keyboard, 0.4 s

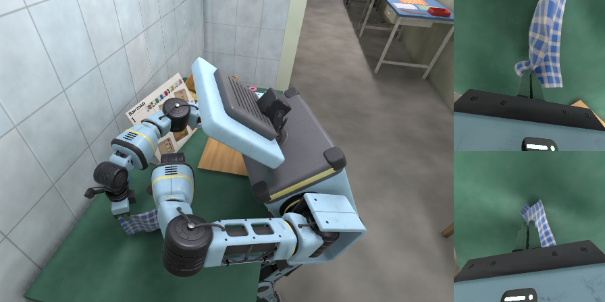R -317 790 503, 1 100 -2, -31 2 95, 2. L -147 790 558, -1 100 0, -32 0 95, 2. Base. Camera 912, 2 68 73, 100 -3 0

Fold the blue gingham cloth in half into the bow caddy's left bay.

R> f12 w1 x2 L> a1 f12 w2 x2
